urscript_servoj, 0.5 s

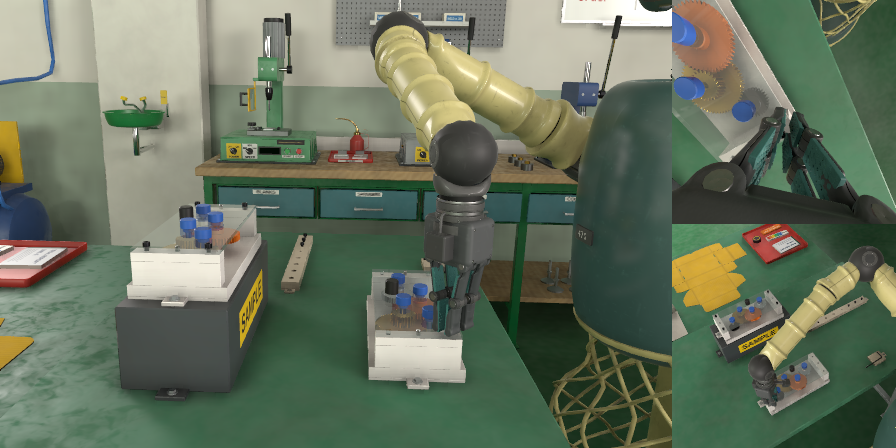R joints 118 -1 73 103 116 68 59, 527 275 941, -1 0 -100, -58 82 1, 9. Torso joints 552. Base. Camera 761 1029 1271, -9 -97 -25, -100 8 2
servoj([2.0587, -0.0129, 1.2728, 1.8030, 2.0176, 1.1921, 1.0366])
rq_move(235)
set_torso([0.552])
set_base([0.000, 0.000, 0.0000])

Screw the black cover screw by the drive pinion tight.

servoj([2.1840, -0.0695, 1.1687, 1.7943, 2.1503, 1.0709, 1.7957])
rq_move(255)
set_torso([0.551])
set_base([0.000, 0.000, 0.0002])
